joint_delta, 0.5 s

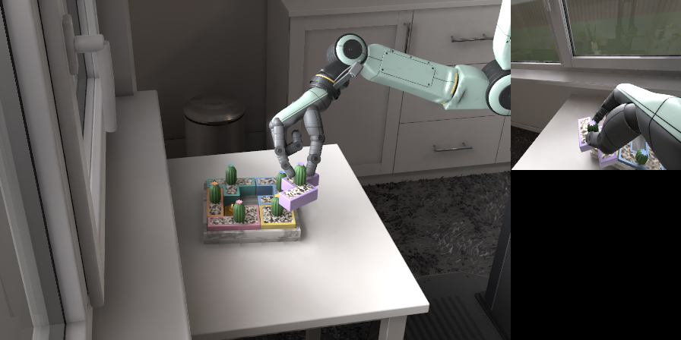R joints 12 -6 114 38 -73 4, 535 83 159, 2 62 -79, 100 -4 0, 8, tips 19 36 149, 21 73 150, 8 54 75, -14 52 68. Torso joints 673. Base. Camera 819 1171 851, -15 -84 -53, -98 18 0

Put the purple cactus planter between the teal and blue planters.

R518512489373597672492t502511497i502490497m500500501r500500500 B500500500
